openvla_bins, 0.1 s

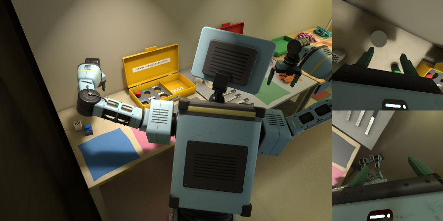R 595 -140 1137, -4 74 67, 99 10 -5, 110. L -419 -113 1340, -11 66 75, 73 -45 51, 74. Base. Camera 1742, 4 -75 -67

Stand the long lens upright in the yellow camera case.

128 128 128 128 128 128 255 120 130 129 128 130 131 171 128 128 128
